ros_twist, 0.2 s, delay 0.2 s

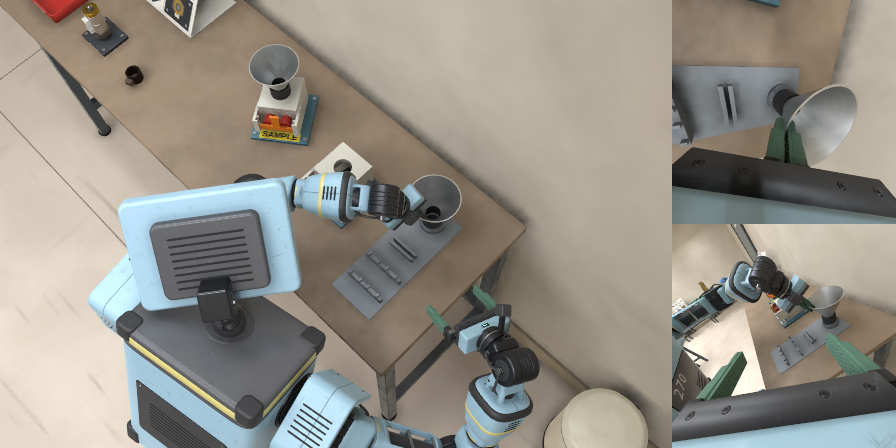R 423 -332 1144, 37 85 -37, 84 -47 -25, 110. L 624 -110 985, 43 -16 -89, 83 -33 46, 2. Base. Camera -82 -522 2701, 30 30 -91, 57 -82 -8

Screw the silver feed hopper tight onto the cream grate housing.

right_twist: {linear: {x: 0.000, y: 0.000, z: 0.000}, angular: {x: 0.00, y: 0.00, z: 0.00}}
right_gripper: {position: 0.110}
left_twist: {linear: {x: -0.004, y: 0.033, z: 0.203}, angular: {x: 0.00, y: 0.00, z: 0.04}}
left_gripper: {position: 0.000}
cmd_vel: {linear: {x: 0.000, y: 0.000}, angular: {z: 0.00}}
